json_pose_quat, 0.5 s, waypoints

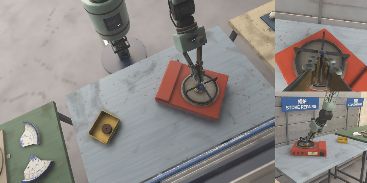R 830 238 143, 66 -1 -75, -2 -100 -1, 5. Camera 1117 -103 943, -41 4 -91, 40 91 -14
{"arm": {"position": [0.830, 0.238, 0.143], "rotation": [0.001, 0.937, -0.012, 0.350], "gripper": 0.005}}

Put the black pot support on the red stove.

{"arm": {"position": [0.830, 0.238, 0.133], "rotation": [0.001, 0.935, -0.012, 0.353], "gripper": 0.000}}
